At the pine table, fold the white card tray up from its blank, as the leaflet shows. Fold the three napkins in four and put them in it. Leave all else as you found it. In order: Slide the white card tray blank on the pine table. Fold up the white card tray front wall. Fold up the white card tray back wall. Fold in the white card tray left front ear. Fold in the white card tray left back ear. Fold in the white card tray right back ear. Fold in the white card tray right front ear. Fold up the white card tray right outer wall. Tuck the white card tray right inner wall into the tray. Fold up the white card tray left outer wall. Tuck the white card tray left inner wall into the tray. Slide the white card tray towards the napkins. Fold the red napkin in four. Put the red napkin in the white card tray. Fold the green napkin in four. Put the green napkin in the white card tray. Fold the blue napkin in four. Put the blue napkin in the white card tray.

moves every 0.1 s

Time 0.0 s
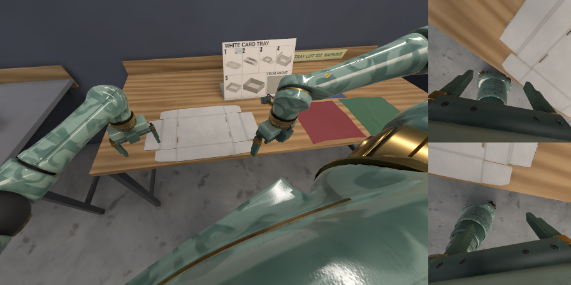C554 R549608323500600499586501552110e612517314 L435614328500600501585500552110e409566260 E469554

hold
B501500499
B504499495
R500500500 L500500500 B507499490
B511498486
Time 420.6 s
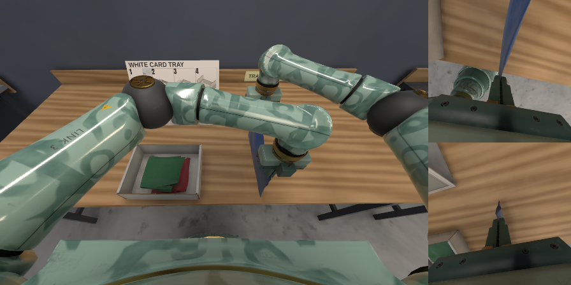C554 R544605356500600500600500500002e594549304 L545604295500600500600500500002e473544305 E500554

hold
hold
hold
hold
hold
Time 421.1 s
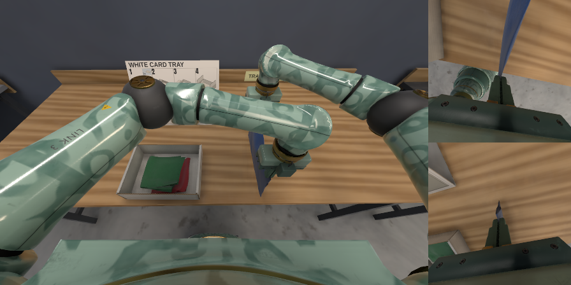C554 R544605357500600500600500500002e594549304 L545604295500600500600500500002e473544305 E500554

R497507500 L497507500
R493514500 L493514500
R489516499 L489516500
R487514499 L486515499500499500500
R485514500 L485514499
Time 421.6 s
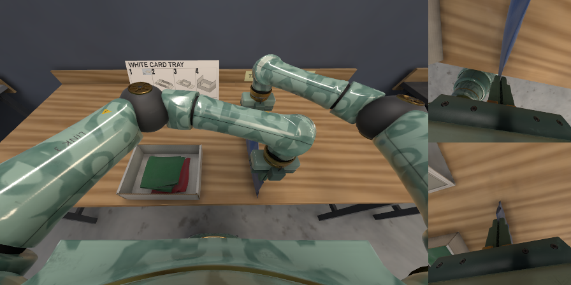C554 R540612356500600500600500500002e591553304 L540610295500600500600500500002e469548306 E500554

R484515500 L484514499
R483515499 L483515499
R483515500 L483516500
R483516499 L483516499
R482516499 L482516499e484513501
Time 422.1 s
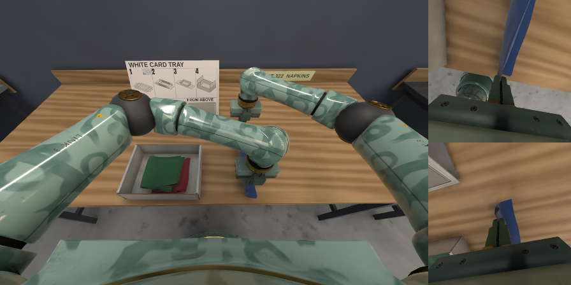C554 R530620356501600500600499500002e582558306 L531619295500600500600500501002e460553307 E500554

R482516500 L482516500e484514501
R482517500 L482517499e484512500
R483517500 L482517499e484511499
R482516499 L482516499e484511499
R482516499 L483516499
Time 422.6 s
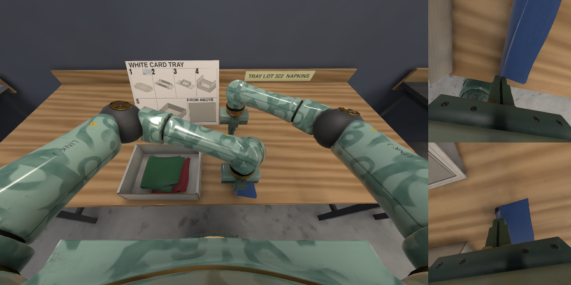C554 R521630356501600500600499500002e572563306 L521629295500600500600500501002e451560307 E500554

R483516500500500501500 L484516500
R484516500 L484515500
R484514499 L483515499
R484512499 L484513499
R484512499 L484512499
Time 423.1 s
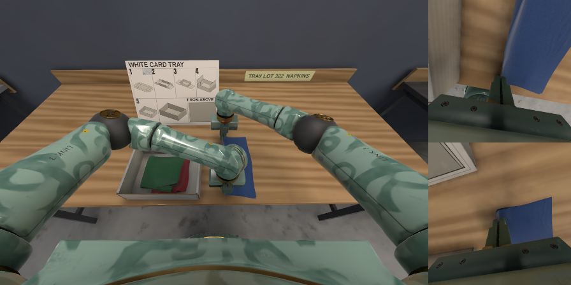C554 R511638356500600500600500500002e561567305 L512637295501600500600499501002e442565306 E500554

R483510500 L483510500
R483507500 L483507500
R490504500 L490503499
R497501500 L497501499500500501500
hold
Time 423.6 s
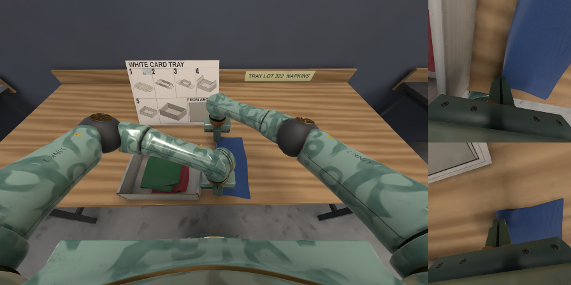C554 R505642356500600500600500500002e552568304 L506640295500600500600500500002e437566305 E500554

hold
hold
R497499499500500500512 L497499499500500500512
R494499499 L494499499
R493498500 L492498500
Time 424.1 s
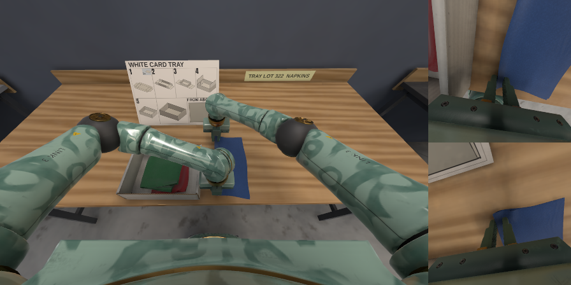C554 R504642356500600500600500500014e551568304 L505640295500600500600500500014e435566305 E500554

R492497500 L492497500
R492499499 L492499500
R493501499 L493502500
R493504499 L494504500
R495505500 L495504499
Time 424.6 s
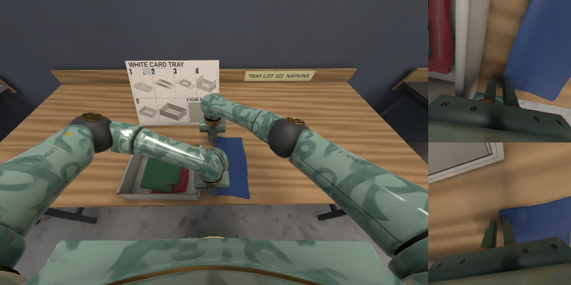C554 R500642356500600500600500500014e546567303 L500641295500600500600500501014e431566305 E500554

R497503500 L497503499
hold
hold
hold
R502487499 L500489500500500500504
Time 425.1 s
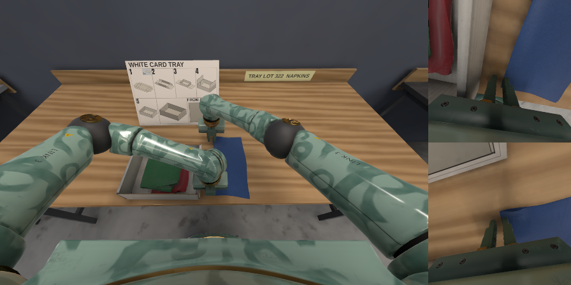C554 R499642356500600500600500500014e544567303 L500641295500600500600500500014e431566305 E500554

R505474499500500500503 L500479501500501500508
R511470499e528487510 L501478502500502500500
R517473497500500500503 L502482502500504500503
R525477496 L502487504500507500500
R531480496499500500504 L503490507500509500504
